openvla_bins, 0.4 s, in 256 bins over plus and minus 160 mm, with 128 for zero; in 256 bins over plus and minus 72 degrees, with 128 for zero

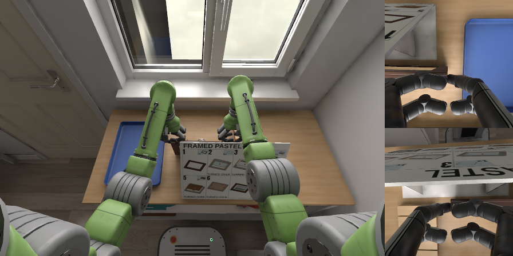R 172 62 755, 4 77 64, -100 1 5, 0, tips 0 -2 147, 18 11 108, -18 11 108, -18 -12 108. L -93 55 758, -1 65 76, -100 -3 1, 0, tips 0 3 148, 18 -11 108, -18 -11 108, -18 11 108. Base. Head 0 56. Camera 859, 0 -55 -83

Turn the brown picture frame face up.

128 125 124 128 128 128 0 128 129 128 128 128 128 128 128 128 128 128 128 128 125 123 128 128 128 0 127 127 127 128 128 128 128 128 128 128 128 128 128 128 128 128 128
